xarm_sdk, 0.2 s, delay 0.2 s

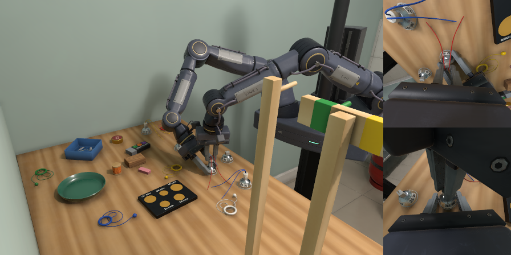R 504 -184 19, -10 77 -63, 99 14 0, 45. L 502 -184 62, -12 -13 -98, 74 -68 0, 16. Base. Camera 1238 375 606, -68 -60 -42, -66 75 0
right.set_servo_cartesian([503.5, -183.6, 18.6, 179.8, -51.2, 97.9])
right.set_gripper_position(348)
left.set_servo_cartesian([502.4, -183.7, 61.9, 179.9, 10.0, 47.4])
left.set_gripper_position(125)
base.move(0.0, 0.0, 0.0)

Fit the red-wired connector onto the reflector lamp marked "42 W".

right.set_servo_cartesian([503.4, -183.6, 18.8, 179.8, -51.3, 97.9])
right.set_gripper_position(271)
left.set_servo_cartesian([502.5, -183.9, 55.0, 180.0, 10.0, 47.5])
left.set_gripper_position(2)
base.move(0.1, 0.0, 0.0)
